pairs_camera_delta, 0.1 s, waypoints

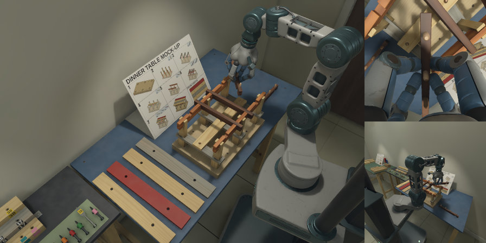R 223 -185 1217, -11 62 78, -76 -56 34, 19, tips 0 -18 156, 20 0 157, 0 19 157, -19 0 157. Base. Camera 1881, 0 -65 -76

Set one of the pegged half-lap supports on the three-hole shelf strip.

position x=-51 y=+57 z=-52 rotation rx=-0.2 ry=-9.8 rz=-14.6 grip=-15 thumb thumb_x=+0 thumb_y=+14 thumb_z=-7 index index_x=-23 index_y=+0 index_z=-13 middle middle_x=+0 middle_y=-22 middle_z=-13 ring ring_x=+23 ring_y=+0 ring_z=-13 | base forward=+0 left=+0 turn_left=+0.0
